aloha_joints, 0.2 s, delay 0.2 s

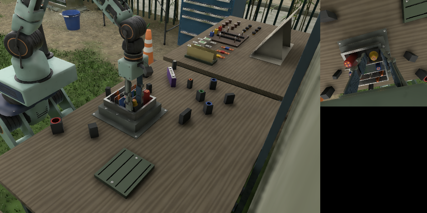R joints -29 23 -21 107 10 51 6, 482 91 108, 0 0 -100, -5 -100 0, 46. Torso joints 336. Base. Camera 936 -522 660, -39 70 -60, 86 52 5
[-0.498, 0.409, -0.363, 1.865, 0.177, 0.899, 0.102, 0.33, 0.336, 0.000, 0.000, 0.000]

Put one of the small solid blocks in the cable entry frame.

[-0.499, 0.405, -0.364, 1.862, 0.175, 0.904, 0.104, 0.39, 0.336, 0.000, 0.000, 0.000]
